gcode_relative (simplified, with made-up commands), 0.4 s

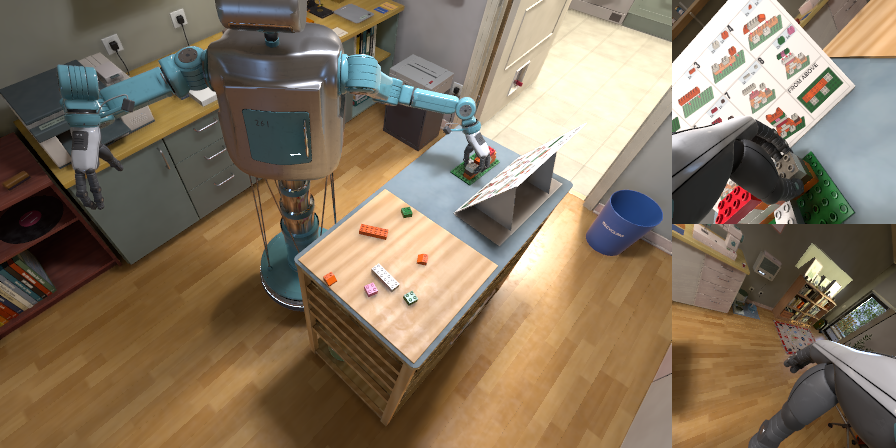R 476 -318 442, 0 0 -100, 100 0 0, 96, tips 15 -12 123, 21 106 124, 4 106 125. L -47 675 59, 0 0 -100, -70 -72 0, 31, tips 15 -23 125, 24 -69 125, 6 -69 125. Base. Camera 1047 257 1099, -60 -5 -80, -8 100 -1

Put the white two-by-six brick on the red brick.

T2 G91 G1 X14.3 Y-10.8 Z47.3 A0.0 B0.1 C-3.9 S52.2
T2 M100 (thumb) -0.1 9.4 0.0
T2 M100 (index) 0.0 -9.9 0.0
T2 M100 (middle) 0.0 -10.5 0.0
